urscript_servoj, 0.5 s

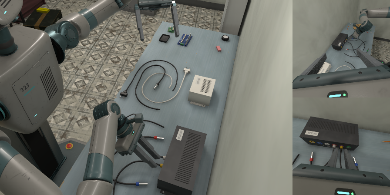R joints 79 19 -87 129 -138 107 101, 567 -22 859, 64 0 -77, 0 -100 1, 25. L joints 26 83 14 122 -56 76 -16, 453 351 1129, 41 -68 -60, -85 -52 0, 128. Torso joints 590. Base. Camera 701 -464 1684, -24 64 -73, 94 35 0
servoj([1.3821, 0.3363, -1.5153, 2.2527, -2.4002, 1.8667, 1.7565]) # right
rq_move(206) # right
servoj([0.4545, 1.4403, 0.2456, 2.1330, -0.9829, 1.3346, -0.2745]) # left
rq_move(0) # left
set_torso([0.590])
set_base([0.000, 0.000, 0.0000])

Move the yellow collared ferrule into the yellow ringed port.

servoj([1.4208, 0.3524, -1.6047, 2.2035, -2.4028, 1.7561, 1.7825]) # right
servoj([0.4556, 1.4413, 0.2451, 2.1325, -0.9818, 1.3342, -0.2748]) # left
set_base([0.000, 0.000, 0.0001])
